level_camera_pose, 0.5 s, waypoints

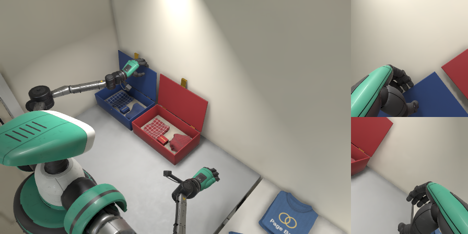R 115 1034 600, 23 94 25, 65 -34 69, 51, tips 15 14 125, 21 79 126, 4 79 125, -12 79 121, -28 81 110. L -182 921 1235, 53 62 58, -42 79 -45, 30, tips 15 -25 124, 22 -70 125, 4 -70 125, -12 -70 122, -27 -72 109. Base. Camera 1205, -1 73 69, 100 1 0
R529758400523594525565466569051t500500500i500500500m500500500r500500500l500500500 L454730559553562558458579455030t500500500i500500500m500500500r500500500l500500500 B500500500

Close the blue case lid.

Rt500500499 L451730555551565556455576453028i500502500m500503500
